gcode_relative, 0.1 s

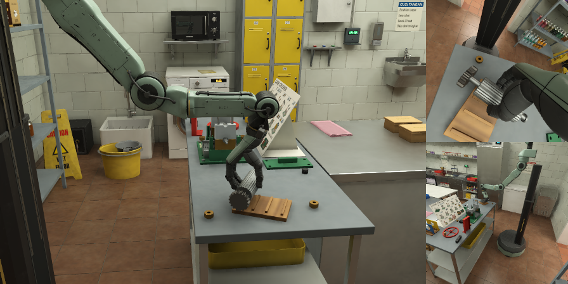R 630 -46 928, 31 -15 -94, -84 41 -34, 49, tips 22 26 149, 26 95 150, 5 94 150, -16 94 145. Base. Camera 394 -1122 1460, 10 94 -33, 99 -11 0

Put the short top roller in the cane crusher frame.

G91 G1 X0.3 Y5.2 Z11.2 A0.2 B-0.2 C-4.1 S34.2
